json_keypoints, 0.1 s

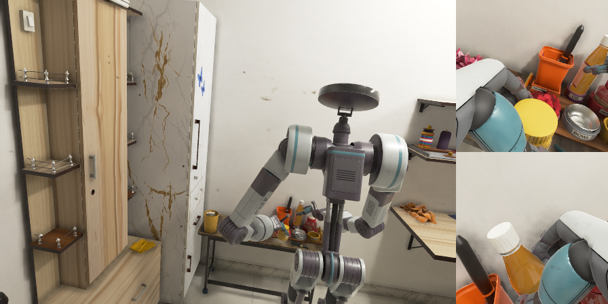R 848 15 658, 37 76 -53, 90 -43 2, 48, tips 21 22 153, 29 90 154, 5 91 154. L 563 146 641, 40 -58 -71, -85 -52 -5, 60, tips 22 -15 153, 30 -93 155, 6 -98 155. Base. Camera -1273 316 1629, 96 13 -26, 16 -98 8
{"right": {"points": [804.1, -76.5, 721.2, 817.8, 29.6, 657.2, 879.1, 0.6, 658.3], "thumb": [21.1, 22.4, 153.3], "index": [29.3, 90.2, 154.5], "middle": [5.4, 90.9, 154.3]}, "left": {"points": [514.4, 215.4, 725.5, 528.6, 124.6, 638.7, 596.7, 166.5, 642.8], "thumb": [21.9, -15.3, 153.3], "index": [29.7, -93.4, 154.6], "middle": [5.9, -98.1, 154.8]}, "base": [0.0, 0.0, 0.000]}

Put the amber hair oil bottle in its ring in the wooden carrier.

{"right": {"points": [808.5, -66.4, 716.3, 827.3, 32.9, 646.3, 875.4, 10.2, 647.3], "thumb": [22.4, 41.4, 150.1], "index": [29.8, 78.3, 152.5], "middle": [5.8, 84.8, 153.2]}, "left": {"points": [514.1, 215.5, 726.0, 534.7, 128.5, 639.6, 590.1, 162.7, 643.0], "thumb": [23.2, -36.2, 150.8], "index": [29.8, -83.0, 152.4], "middle": [6.1, -89.4, 153.4]}, "base": [0.0, 0.1, 0.000]}
